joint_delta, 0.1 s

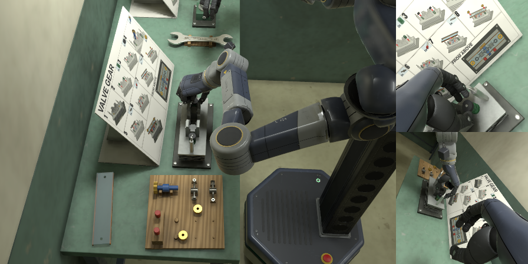R joints 77 55 -54 86 101 -98 -64, 431 -331 223, 12 27 -96, 37 88 29, 32, tips 15 24 124, 24 70 125, 6 70 125, -10 40 66, -21 39 59. L joints 9 76 -101 93 39 -72 83, 477 -60 106, -1 0 -100, -98 21 0, 24, tips 15 -27 124, 24 -66 125, 6 -66 125, -9 -40 66, -21 -39 60. Torso joints 667. Base. Camera 417 814 1217, 3 -56 -83, -100 -5 0

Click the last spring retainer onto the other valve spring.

R500501500500500500501500t500500500i500500500m500500500r500500500l500500500 L499499491496497508506499t500500500i500500500m500500500r500500500l500500500 B500500500
